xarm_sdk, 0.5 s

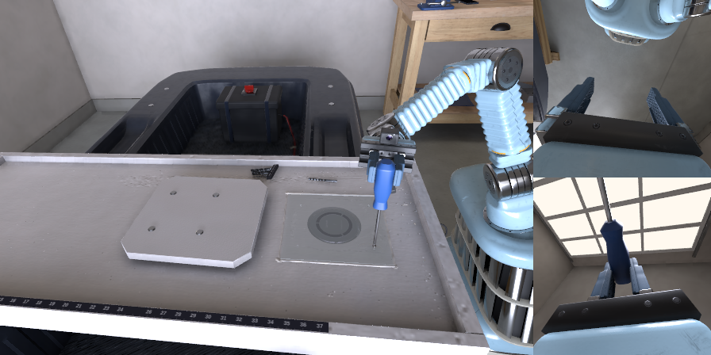R 451 -645 961, 96 -20 20, 20 98 0, 29. L 311 -31 961, 0 0 -100, 0 100 0, 94. Camera 925 -758 1298, -80 -14 -59, -13 99 -7
right.set_servo_cartesian([451.2, -645.3, 961.1, 0.2, 78.3, -11.3])
right.set_gripper_position(259)
left.set_servo_cartesian([310.6, -31.0, 961.4, 179.9, -0.1, 180.0])
left.set_gripper_position(850)

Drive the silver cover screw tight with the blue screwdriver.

right.set_servo_cartesian([450.1, -646.9, 954.1, -0.9, 79.2, -37.0])
right.set_gripper_position(4)
left.set_servo_cartesian([311.0, -31.4, 961.5, 180.0, 0.0, 180.0])
